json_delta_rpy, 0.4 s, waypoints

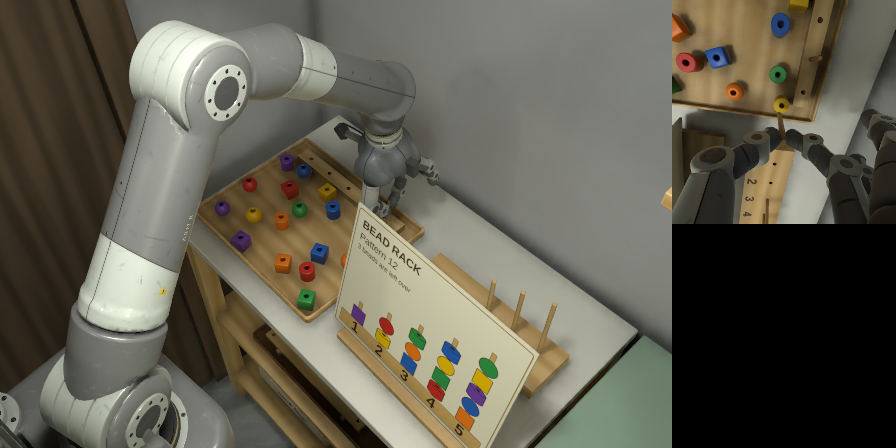R 653 55 140, 9 0 -100, 100 2 9, 2, tips 0 -15 175, 30 95 176, 0 10 178, -30 94 176. Base. Camera -20 -485 1116, 45 45 -77, 67 -74 -5

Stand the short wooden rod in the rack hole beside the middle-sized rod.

{"arm": {"position": {"x": -9.9, "y": -136.9, "z": -2.9}, "rotation": {"roll": -0.1, "pitch": 0.2, "yaw": -5.8}, "grip": 0.00, "thumb": {"thumb_x": 0.0, "thumb_y": 8.6, "thumb_z": -3.2}, "index": {"index_x": 0.0, "index_y": 0.1, "index_z": -0.1}, "middle": {"middle_x": 0.0, "middle_y": -14.0, "middle_z": -6.0}, "ring": {"ring_x": 0.0, "ring_y": 0.1, "ring_z": -0.1}}, "base": {"forward": 0.1, "left": 0.0, "turn_left": 0.0}}
